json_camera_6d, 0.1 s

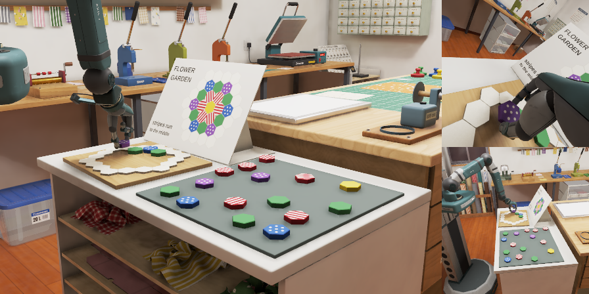R -287 -18 1437, -2 94 35, 36 -32 87, 24, tips 15 19 124, 15 73 125, 7 44 65. Base. Camera 399, -1 -97 -25
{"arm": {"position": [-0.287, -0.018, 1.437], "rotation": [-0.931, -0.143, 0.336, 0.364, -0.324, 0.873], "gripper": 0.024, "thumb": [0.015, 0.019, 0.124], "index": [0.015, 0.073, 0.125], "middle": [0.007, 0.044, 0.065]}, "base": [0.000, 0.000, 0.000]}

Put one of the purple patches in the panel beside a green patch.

{"arm": {"position": [-0.293, -0.013, 1.442], "rotation": [-0.935, -0.140, 0.325, 0.354, -0.329, 0.876], "gripper": 0.009, "thumb": [0.015, 0.024, 0.124], "index": [0.016, 0.068, 0.124], "middle": [0.007, 0.044, 0.065]}, "base": [0.000, 0.000, 0.000]}
